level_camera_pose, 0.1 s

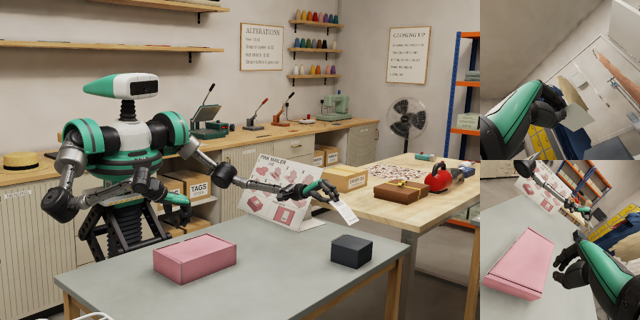R -190 525 1453, 15 98 12, 77 -19 61, 5, tips 15 37 124, 24 57 126, 6 57 125, -10 40 66, -21 39 60. L 361 507 1684, 69 41 -60, -30 91 27, 0, tips 15 -40 124, 23 -51 125, 6 -51 125, -10 -43 56, -22 -42 51. Base. Camera 726, 0 21 98, 100 -1 0
R453631613515598512577481561005t500500500i500500500m500500500r500500500l500500500 L590627671569541440470591527000t500500500i500500500m500500500r500500500l500500500 B500500500

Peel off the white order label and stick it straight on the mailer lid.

R453630613515598512577481561006i499500500r500500501l501500500 L590625671569542441469591528000t501490497i498504499m500505498
